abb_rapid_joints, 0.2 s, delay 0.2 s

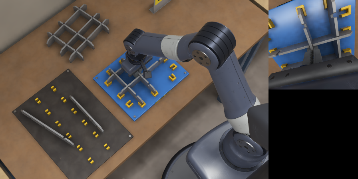R joints -19 42 86 0 52 9, 506 149 894, 0 0 -100, -16 99 0, 6. Torso joints 504. Base. Camera -59 516 2209, 35 -22 -91, -54 -84 -1
MoveAbsJ [-18.5,42.3,85.7,-0.2,51.9,9.4], vmax, fine, tool0;
g_MoveTo 5.6;
Set_torso [503.7];
Set_base [0.0,0.0,0.0];

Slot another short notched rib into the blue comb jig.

MoveAbsJ [-18.5,42.7,85.8,-0.3,51.5,9.4], vmax, fine, tool0;
g_MoveTo 0.0;
